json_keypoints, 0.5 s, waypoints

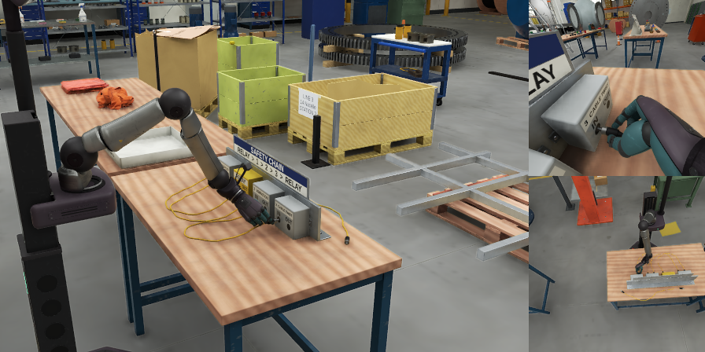R 653 -179 44, 65 -2 -76, -3 -100 0, 5, tips 15 31 124, 16 57 126, 6 45 63, -10 43 56, -22 41 51. Base. Camera -187 -1751 915, 43 83 -37, 89 -46 0
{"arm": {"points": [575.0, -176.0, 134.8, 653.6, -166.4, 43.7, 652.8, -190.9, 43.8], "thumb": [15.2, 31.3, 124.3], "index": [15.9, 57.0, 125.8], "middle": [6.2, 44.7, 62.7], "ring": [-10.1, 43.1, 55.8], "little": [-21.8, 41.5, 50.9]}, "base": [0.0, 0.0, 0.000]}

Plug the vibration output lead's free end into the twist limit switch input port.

{"arm": {"points": [579.0, -175.6, 135.2, 657.5, -168.3, 44.2, 656.9, -188.3, 44.2], "thumb": [17.4, 48.1, 119.2], "index": [18.8, 40.1, 119.8], "middle": [6.1, 44.4, 63.3], "ring": [-10.2, 43.4, 55.7], "little": [-21.4, 41.2, 51.4]}, "base": [0.1, 0.0, 0.000]}
